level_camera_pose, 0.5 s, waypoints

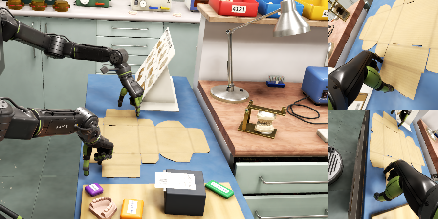R -172 755 1125, -4 99 -11, 35 12 93, 47, tips 15 4 124, 15 87 123, 6 44 74, -10 40 66, -21 39 60. L -92 754 1570, -10 99 7, -81 -13 58, 57, tips 15 3 125, 15 -96 125, 6 -44 74, -10 -40 66, -21 -39 60. Base. Camera 778, 3 43 90, 100 -8 0
R457689531496599489535512593047t500500500i500500500m500500500r500500500l500500500 L477689642490599507419487558057t500500500i500500500m500500500r500500500l500500500 B500500500

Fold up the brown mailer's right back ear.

R468683536499600495532505595024t501519483i501485484r500500499l500500499 L476683632492599507424489564058l500500499
